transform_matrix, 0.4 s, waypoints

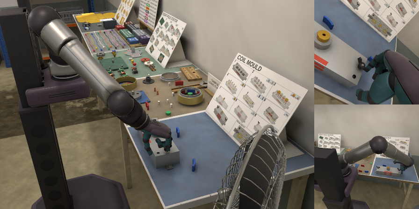R 303 -505 81, 0 0 -100, 100 0 0, 29, tips 15 18 124, 15 81 125, 6 43 74, -10 40 66, -22 39 59. Base. Camera 46 -1335 706, 26 85 -46, 95 -32 -4
matrix: 0.003 1.000 0.000 0.303 1.000 -0.003 0.000 -0.505 0.000 0.000 -1.000 0.081; gripper: 0.029; thumb: 0.015 0.018 0.124; index: 0.015 0.081 0.125; middle: 0.006 0.043 0.074; ring: -0.010 0.040 0.066; little: -0.022 0.039 0.059
base: 0.000 0.000 0.000

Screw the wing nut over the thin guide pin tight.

matrix: 0.003 1.000 -0.001 0.297 1.000 -0.003 0.000 -0.474 0.000 -0.001 -1.000 0.081; gripper: 0.026; index: 0.015 0.074 0.125; little: -0.021 0.039 0.059
